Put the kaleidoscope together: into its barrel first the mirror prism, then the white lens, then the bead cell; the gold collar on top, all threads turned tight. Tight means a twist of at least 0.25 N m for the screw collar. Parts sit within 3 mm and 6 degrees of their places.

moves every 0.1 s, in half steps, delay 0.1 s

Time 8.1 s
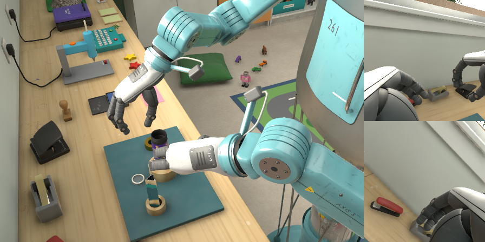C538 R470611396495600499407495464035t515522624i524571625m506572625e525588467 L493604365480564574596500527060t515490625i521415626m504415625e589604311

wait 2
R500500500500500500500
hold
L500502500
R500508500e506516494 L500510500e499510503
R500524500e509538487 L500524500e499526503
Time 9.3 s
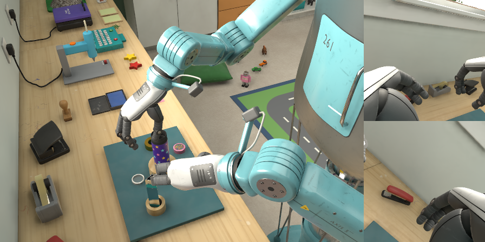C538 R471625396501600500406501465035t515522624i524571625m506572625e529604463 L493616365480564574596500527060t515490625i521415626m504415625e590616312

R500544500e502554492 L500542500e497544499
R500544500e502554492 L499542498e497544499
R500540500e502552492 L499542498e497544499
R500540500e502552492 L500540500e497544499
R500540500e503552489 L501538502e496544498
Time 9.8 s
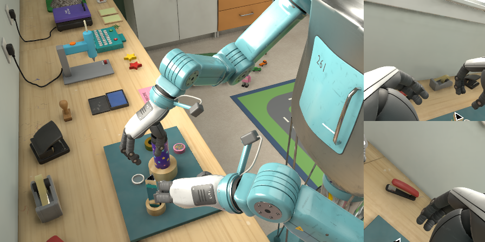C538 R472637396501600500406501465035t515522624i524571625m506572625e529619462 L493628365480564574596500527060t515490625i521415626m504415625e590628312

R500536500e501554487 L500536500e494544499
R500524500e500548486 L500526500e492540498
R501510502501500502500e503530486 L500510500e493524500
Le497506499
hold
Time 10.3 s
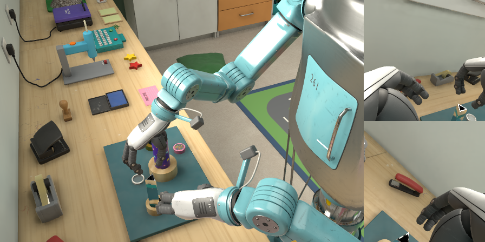C538 R472643396500600500406500465035t515522624i524571625m506572625e530628459 L493634365479564574596500527060t515490625i521415626m504415625e588636312

R500502500
hold
hold
R501522497e499502510
R501544494e498502520
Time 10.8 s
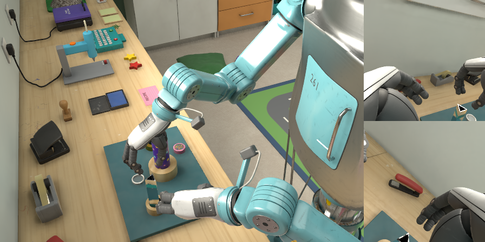C538 R472643396500600500406500465035t515522624i524571625m506572625e530628459 L493634365480564574596500527060t515490625i521415626m504415625e588636312

R501550494e495498526
R500540496e493496523
R499528498e498498515
R500522500
hold
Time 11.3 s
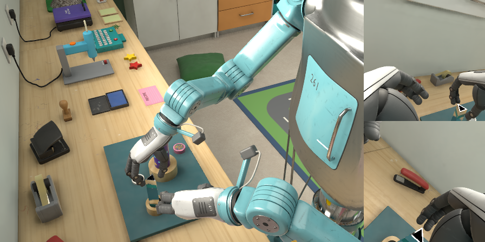C538 R472653395500600500406500465035t515522624i524571625m506572625e529628464 L493634365480564574596500527060t515490625i521415626m504415625e588636312

hold
R500500500
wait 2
Rt500505500i500496500m500496500
hold
Rt500505500i500496500m500496500
Rt500504500i500496500m500496500
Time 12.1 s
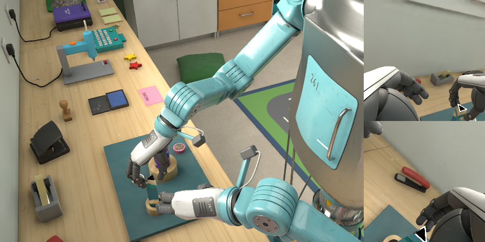C538 R472654395500600500406500465027t515526624i524568625m506568625e530628464 L493634365480564574596500527060t515490625i521415626m504415625e588636312

Rt500504500i500496500m500496500
Rt500504500i500496500m500496500
Rt500504500i500496500m500496500
Rt499504500i500496500m500496500
Rt499504500i500495500m500496500
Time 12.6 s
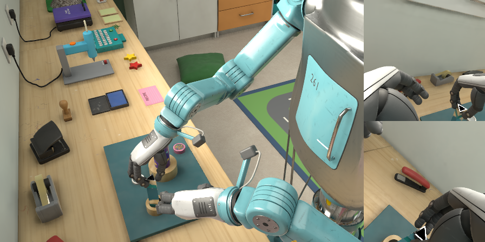C538 R472654395500600500406500465016t516532624i524562625m506563625e530628464 L493634365480564574596500527060t515490625i521415626m504415625e588636312

Rt500502500i500495500m500496500
Rt500499500i500495500m501500500
Ri500494500
Ri500494500
Ri499493499m500501500
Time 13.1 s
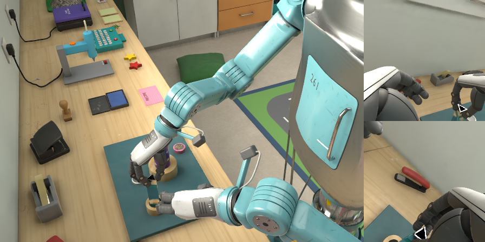C538 R472654395500600500406500465013t515531625i524558626m507561625e530628464 L493634365480564574596500527060t515490625i521415626m504415625e588636312

Rt501507498i499497498m499498499
Rt501512497i498496498m499495499
Rt502516495i498494497m499493497
Rt502514496m500494498
Rt501509498i499494498m500496499
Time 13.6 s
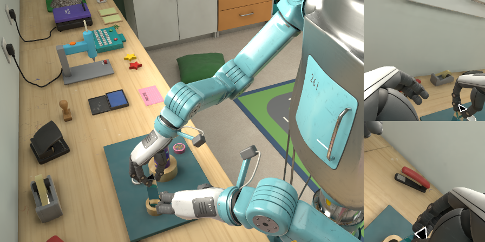C538 R472654395500600500406500465009t515534624i524555626m506560625e530628464 L493634365480564574596500527060t515490625i521415626m504415625e588636312

Rm500496499
hold
Rm500496498
hold
R500498500
R500488500
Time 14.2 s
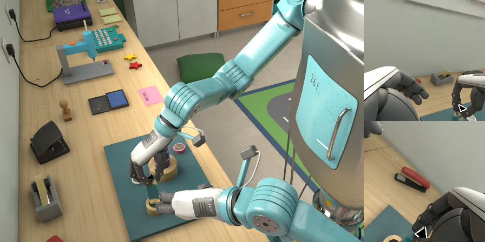C538 R472654395500600500406500465009t514533624i524555626m506560625e530628464 L493634365480564574596500527060t515490625i521415626m504415625e588636312

R500474500
R500466500
R500464500e479482504
R500460500e471474511
R498452501498500501500e470472509
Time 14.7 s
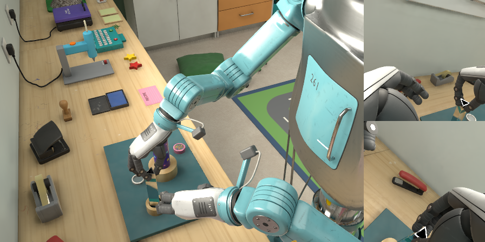C538 R472648395500600500406500465009t514533624i524555626m506560625e527626464 L494634365480564574596500527060t515490625i521415626m504415625e588636312

R498430501496500500500e464460511
R501406502496500500500e460454504
R502392511494500501500e463456502
R502392522493500500500
R504402547493500500500
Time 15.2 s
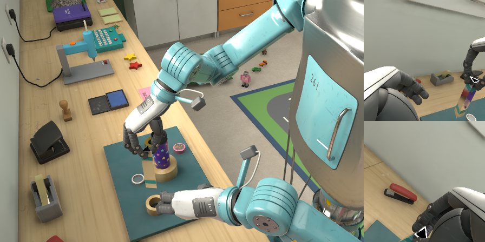C538 R472625396499600495406497465009t514533624i524555626m506560625e516614466 L494634365480564574596500527060t515490625i521415626m504415625e588636312

R508418573494500501500t502511497i498494498m500495498
R510442595494500501500t502510497m500496498
R509466605494500501500t502511497m500495498e511494592
R510496607494500501500t502512496i498493497e525498612
R510514600496500500500t502513496i498492497m500494498e541508607
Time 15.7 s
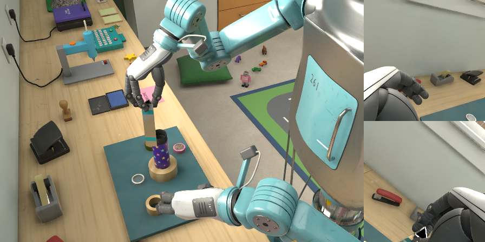C538 R474608418497599489406493466009t514533624i524555626m506560625e518611486 L493634365480564574596500527060t515490625i521415626m504415625e588636312

R509524575496500500500t501509497i498494497m500496498e544516578
R505524549
R503516524i499494498
R501506509i499495498
Rt502509498
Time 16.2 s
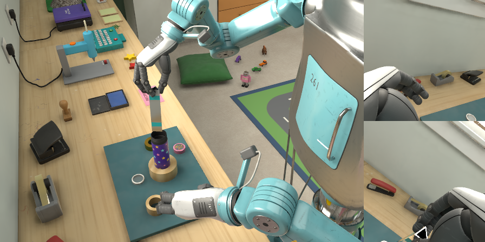C538 R476613433496599486406492466009t514533624i524555625m506560625e525614498 L493634365480564574596500527060t515490625i521415626m504415625e588636312

hold
hold
R499514498499500498500
R496528498498500497500
R498532497
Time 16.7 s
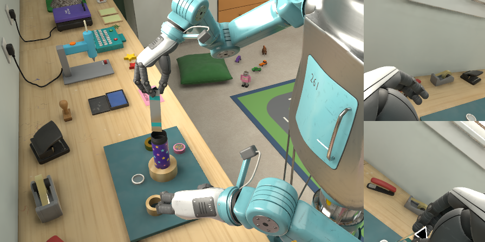C538 R476615432497599486406493466009t514533624i524555625m506560625e527615498 L493634365480564574596500527060t515490625i521415626m504415625e588636312

R498528497
R501522497
R502518499
R500514500
R498510501
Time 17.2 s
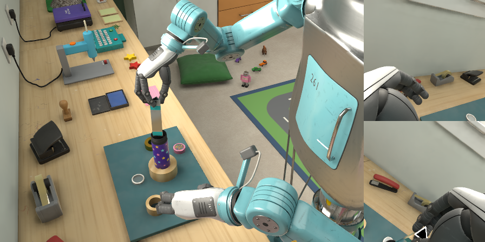C538 R476622432498599486406493466009t514533624i524555625m506560625e529618499 L493634365480564574596500527060t515490625i521415626m504415625e588636312

R498506504
R499502506501500502500
R511502495510500513500
R525502484517500523500
R528502485513502518500
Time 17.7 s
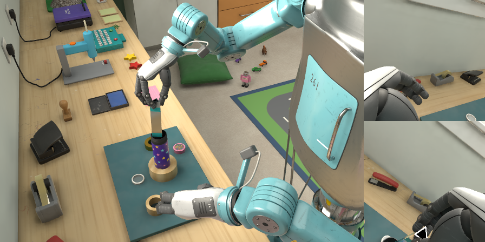C538 R476623432494599488407491466009t514533624i524555625m506560625e530618500 L493634365480564574596500527060t515490625i521415626m504415625e588636312

R519502493t502511497i498494498m500495498
R502504496504500495500t502509497i499495498m500496498
R489504493506498487500
R482506490507500484500
R481506488506500487500
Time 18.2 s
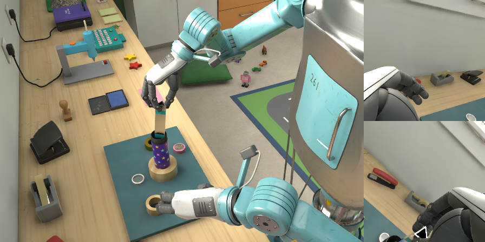C538 R479624430491600496407490465009t514533624i524555625m506560625e529618497 L494634365480564574596500527060t515490625i521415626m504415625e588636312

R487504494
hold
hold
hold
R497506499501502497500
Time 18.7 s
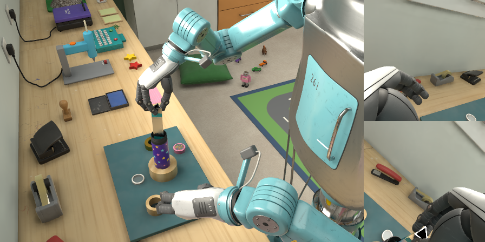C538 R476625429497600499406496465009t514533624i525555625m506560624e526617493 L494634365480564574596500527060t515490625i521415626m504415625e588636312

R496512498502506496500
R493514497504506495500
R493516497504506495500
R497534499
R500552500
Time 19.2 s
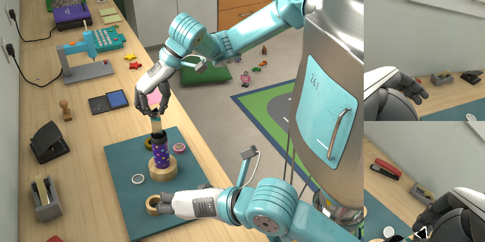C538 R475630428500600502405501469009t514533624i525555625m506560624e526618492 L493634365480564574596500527060t515490625i521415626m504415625e588636312

R500560500498500501500
R500558500496500500500
R500544500
R500528500
R500512500
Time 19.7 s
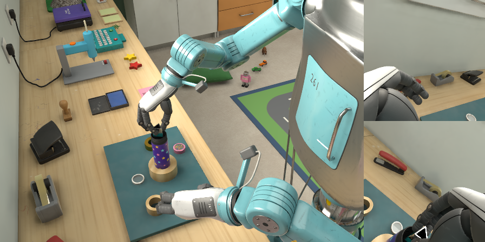C538 R475642428500600500405500469009t514533624i525555625m506560624e532623494 L493634365480564574596500527060t515490625i521415626m504415625e588636312

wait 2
R500500500t501505499i499497499m500498499
Rt500501500i500499500m500499500
Rt500499500i500501500m500501500
Rt500498500i500502500m500502500
Rt500498500i500503500m500503500
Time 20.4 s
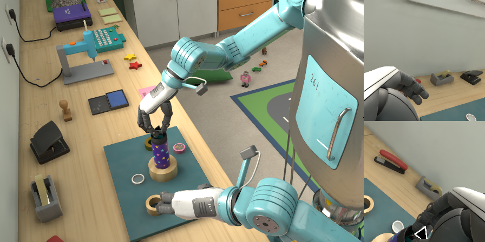C538 R475643428500600500405500469012t514532624i525556625m506561625e532623494 L493634365480564574596500527060t515490625i521415626m504415625e588636312

Rt500497500i500503500m500503500
Ri500503500m500503500
Rt501499500i500504500
Ri500505500m500500501
Ri499504500
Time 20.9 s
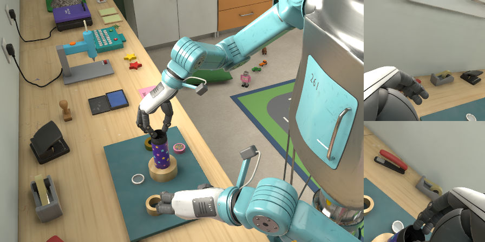C538 R475643428500600500405500469019t514529624i525560625m506565625e532623494 L493634365480564574596500527060t515490625i521415626m504415625e588636312

R500490500
R500474500
R500464500i500501500m500501499
R500466500
R500476500m500501500
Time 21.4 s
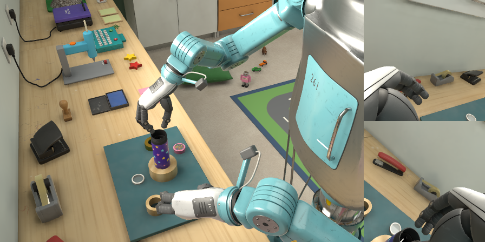C538 R475637428500600500405500469021t515529624i524564625m506564625e529621493 L493634365480564574596500527060t515490625i521415626m504415625e588636312

hold
hold
hold
Rt500499501i500502501m500499499
Rt500490502i499512503m499492494
Rt500476502i498524502m499479476
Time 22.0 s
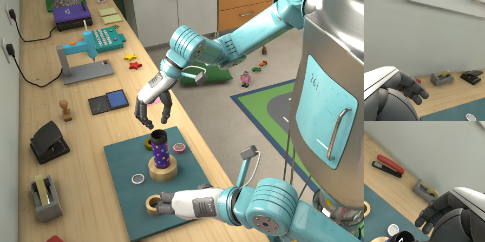C538 R475635428500600500405500469022t515528625i524566626m506564625e529621493 L493634365480564574596500527060t515490625i521415626m504415625e588636312

Rt501469500i495531499m500479459
Rt500469497i492527496m501488462
Rt500479496i494518496m501499475
Rt500489497i496509497m500501489
Rm500500495
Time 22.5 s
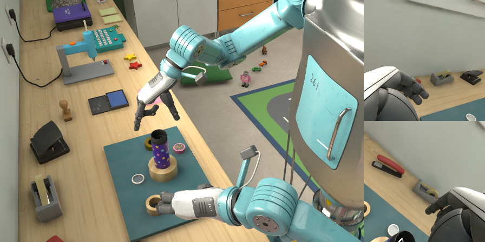C538 R475635428500600500405500469069t515490624i516604624m506543578e529621493 L493634365480564574596500527060t515490625i521415626m504415625e588636312

hold
Rm500500499
hold
R491490496500508500500t500510501i500488502
R474472488500520500500t500516501i500482499
R455466481500530500500t500515499i500483496
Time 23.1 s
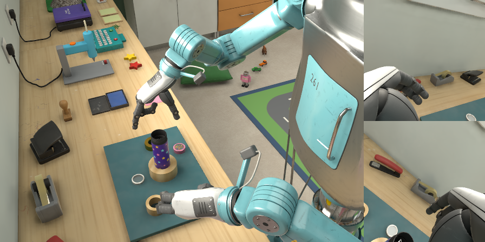C538 R474634428500600500404500473064t515493624i515599625m506543575e528621492 L494634365480564574596500527060t515490625i521415626m504415625e588636312

R443474477502536499500t500512493i500487488
R443496477503538501500t500512486i500490485
R448524478501538502500t501511485i500497493
R462548484501536502500t500504491i501497494
R475562490501536502500t499501498i500500499
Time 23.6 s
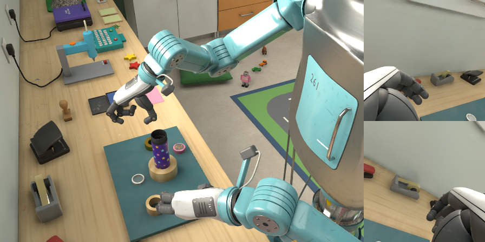C538 R459634422501600500400501509032t516515609i516580611m506543575e520618475 L493634365480564574596500527060t515490625i521415626m504415625e588636312

R487572494500538500500t499502501i500496499m500500498
R494574499498538501500t500501500i500499500m500500499e516522476
R500574500499538503500t500504499i500497499m500500499
R500572500501538502500t501506498i501495498m500500497
R502572499500536500500t501507498i501494498
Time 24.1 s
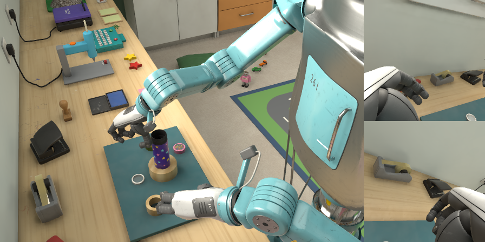C538 R458652421500600500408500539028t515517609i516576609m506543573e523622469 L493634365480564574596500527060t515490625i521415626m504415625e588636312

R500572500500536500500t501498498i500503499m500500502
R500574500500538500500t500495499m500500503
R500572500500538500500
R502566499500534500500
R502556499501528502500
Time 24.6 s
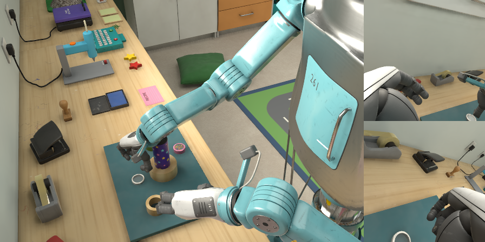C538 R458671421501600500427500568030t516516607i516578607m506543574e527625458 L493634365480564574596500527060t515490625i521415626m504415625e588636312

R500536500501518502500
R500516500500508500500
hold
hold
hold
R498518501
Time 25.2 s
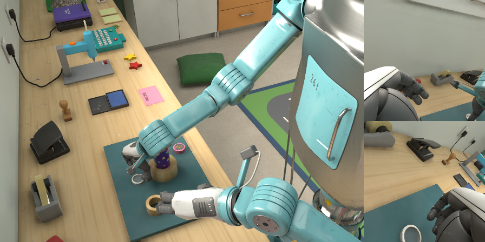C538 R458677421500600500435500576030t516516607i516578607m506543574e528625452 L493634365480564574596500527060t515490625i521415626m504415625e588636312

R498536501
R500536500
R500524500
hold
hold
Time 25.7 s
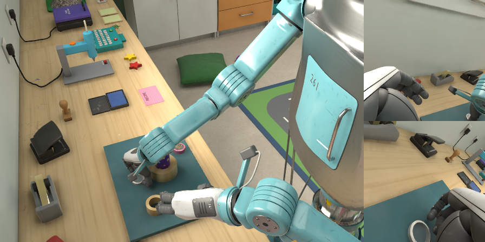C538 R457684421500600500435500576030t516516607i516578607m506543574e528625451 L493634365480564574596500527060t515490625i521415626m504415625e588636312

R500500500
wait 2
Rt500505499i500495500
hold
Rt501505499
Rt501504500i501495500
Ri501495500
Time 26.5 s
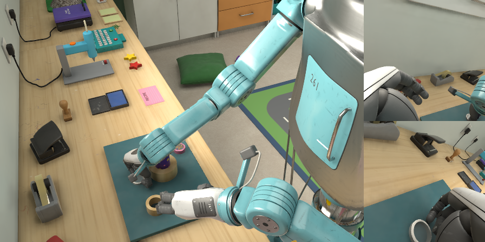C538 R457684421500600500435500576024t516520606i516574607m506543574e528625451 L493634365480564574596500527060t515490625i521415626m504415625e588636312

hold
Rt500501500i500495500
Rt500498500i500499500
Rt500501499i500497499m500500498
Rt500503499m500500497
R500494500t500504499i501495499m500500497
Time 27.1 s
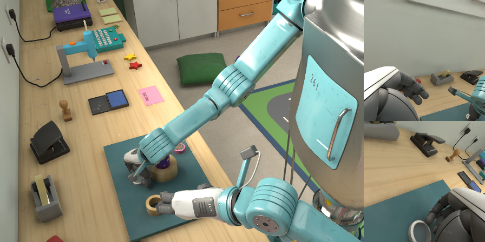C538 R457684421500600500435500576020t517521607i517569607m506543573e528625451 L493634365480564574596500527060t515490625i521415626m504415625e588636312

R500480500t500504499m500500497
R500462500500494500500i501494498m500500497e494498520
R500442500500484500500m500500497e491500534
R500422500500474500500m500500497
R500404500500468500500
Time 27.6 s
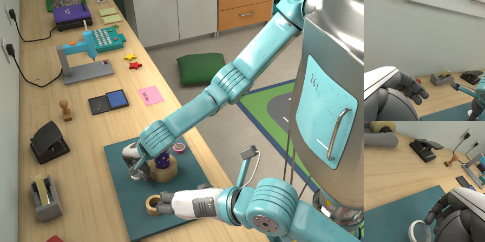C538 R457674421500600500429500570019t517522607i517569608m506544568e527625457 L493634365480564574596500527060t515490625i521415626m504415625e588636312

R501392502500464500500m500500497
R506390501500462500500
R517394508500462500500m500500497e480482548
R534400517500462500500e486484553
R553426524499464498500e502496560
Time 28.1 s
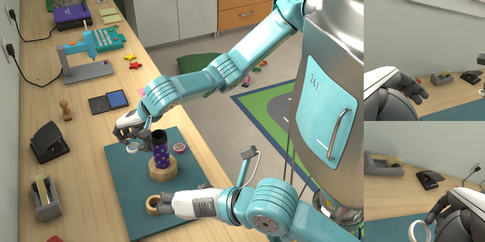C538 R460646423499600500410499543019t517522607i517569608m506544564e523622470 L493634365480564574596500527060t515490625i521415626m504415625e588636312

R570462532499466498500m500501499
R567498531500470500500
R550522523500478500500
R528526511501486497500
R509516504
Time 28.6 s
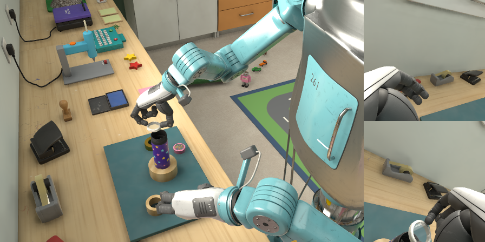C538 R474641429499600500402499519020t517522607i517569608m506545563e529625483 L494634365480564574596500527060t515490625i521415626m504415625e588636312

hold
hold
R500500500
hold
R500508500
R500516500
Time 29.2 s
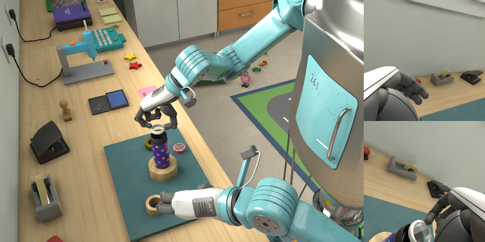C538 R475643429500600500401500516020t517522607i517569608m506545563e530626484 L493634365480564574596500527060t515490625i521415626m504415625e588636312

R501516502
R500512500
R500512500
R500512500
hold
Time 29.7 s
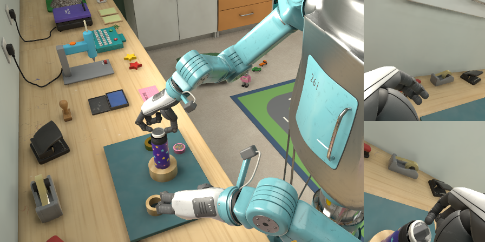C538 R475646429500600500401500517020t517522607i517569608m506545563e532627484 L493634365480564574596500527060t515490625i521415626m504415625e588636312

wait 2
Rt500502499i500497499
Rt499500500i500499500
Rt500499500i500501500
Rt500498500i500502500
Rt500497500i500504500m500500501
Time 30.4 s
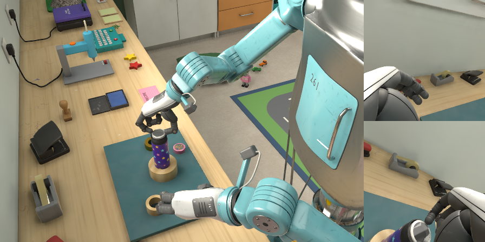C538 R475647429500600500401500516020t516522607i517569608m506545563e532627485 L493634365480564574596500527060t515490625i521415626m504415625e588636312

Rt499493501i499509499m500499505
Rt499495500i499507499m500500506
Rm500500506
Rt500500499m500500506
Rm500499505
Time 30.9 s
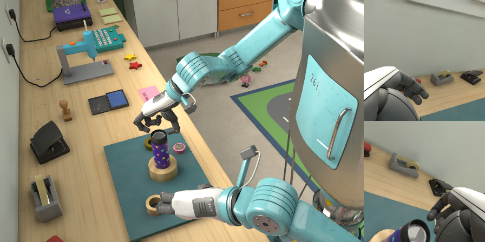C538 R475647429500600500401500516031t516516607i516578607m506544569e532627485 L493634365480564574596500527060t515490625i521415626m504415625e588636312

R500488500
R500466500m500500502
R500452500
R500454500
R500468500
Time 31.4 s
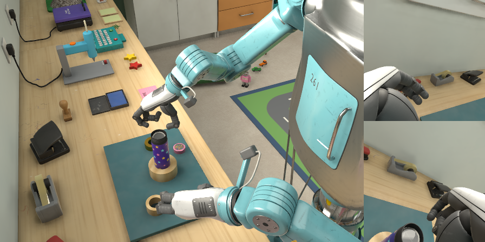C538 R475640430500600500401500517030t516516607i516578607m506544574e529625483 L493634365480564574596500527060t515490625i521415626m504415625e588636312

hold
hold
hold
Rt504502501i500503502m500500501
Rt527515504i500519507m500499515
Rt547535497i504543504m498529545
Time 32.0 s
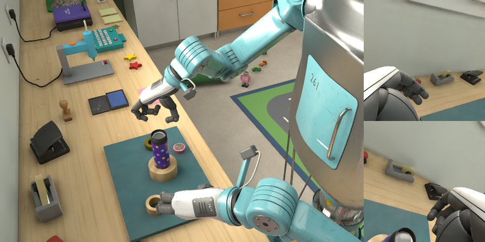C538 R475637429500600500401500516030t517516607i516579608m506544574e528625483 L493634365480564574596500527060t515490625i521415626m504415625e588636312

Rt549554483i506551494m497581544
Rt526564469i508543484m499602514
Rt498557467i508520489m501578487
Rt485537477i505509493
Rt488515491i502499501m500508494
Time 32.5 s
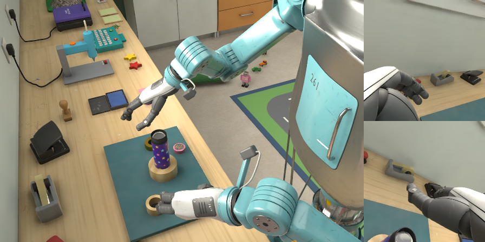C538 R475637429500600500401500517038t573586583i524639602m504639614e528625483 L493634365480564574596500527060t515490625i521415626m504415625e588636312

Rt494496505i494478517m499481511
Rt493479513i491446528m499433515
Rt483465514i492421521m501404483
Rt471456503i498428506m503422457
Rt470462494i501457497m502462456
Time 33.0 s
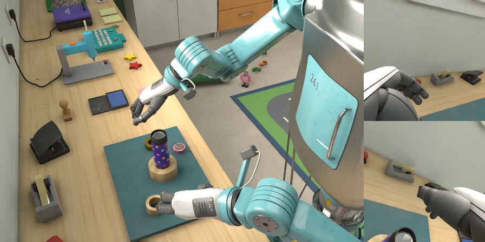C538 R475637429500600500401500517000t548577588i516576629m504563612e528625483 L493634365480564574596500527060t515490625i521415626m504415625e588636312

Rt480476493i501485497
Rt491490497i500496499m500498493
Rt496496499m500500495
R501506502t497498499
R501518506
